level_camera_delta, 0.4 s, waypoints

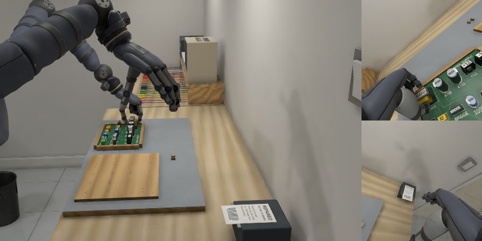R -72 247 814, 0 100 0, 96 0 -27, 96, tips 15 -12 123, 21 106 124, 4 106 125, -13 107 122, -28 104 102. L -204 527 1474, -1 100 1, -100 -1 -4, 20, tips 14 -22 124, 15 -69 126, 7 -44 63, -10 -43 56, -22 -42 51. Camera 585, -1 34 94, 100 2 0

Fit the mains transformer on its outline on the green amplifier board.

R500500500 L499500500500499500508t500506500i500493500m500501505r500502504l501502503
